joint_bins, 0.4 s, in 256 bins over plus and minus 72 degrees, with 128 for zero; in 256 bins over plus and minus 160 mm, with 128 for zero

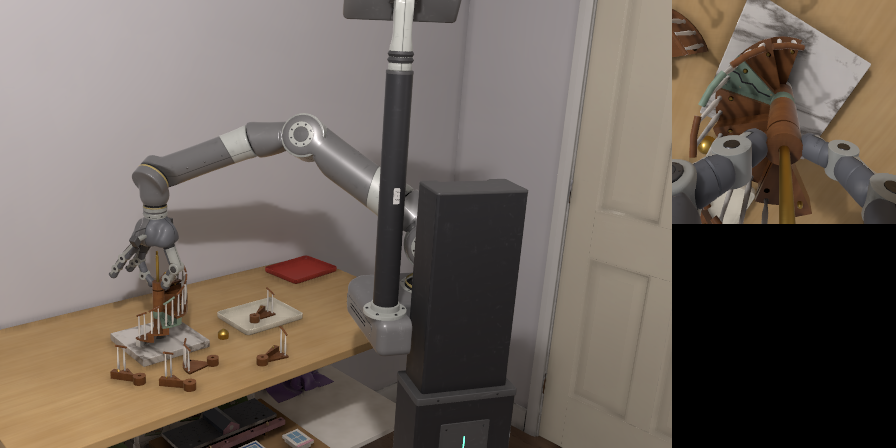R joints -46 54 24 63 -46 79 -4, 436 600 182, 4 0 -100, 62 79 2, 21, tips 0 -23 175, 30 116 164, 0 21 177, -30 112 168. Torso joints 793. Base. Camera -1366 643 873, 92 -26 -29, -26 -96 4

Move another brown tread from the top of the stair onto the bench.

127 124 127 124 127 138 122 11 128 129 128 128 120 133 128 127 128 128 126 129 128 128 128 128
